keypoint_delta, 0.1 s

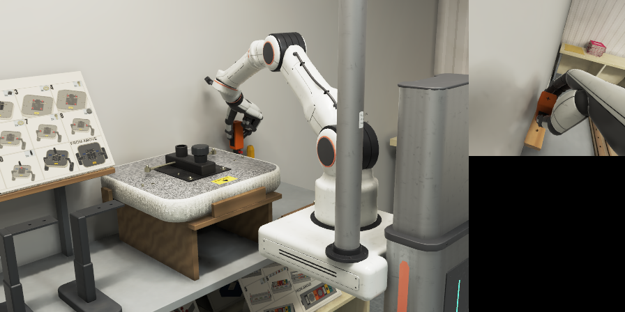R -6 488 2050, -24 91 33, 77 -3 63, 35, tips 22 37 176, 34 93 178, 9 94 177, -14 61 79, -31 60 72. Base. Camera 748, -1 27 96, 100 3 0

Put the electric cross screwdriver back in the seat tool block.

R499502500511500508487501488t504541486i497480494m499482492r500500500l501500500 B500500500
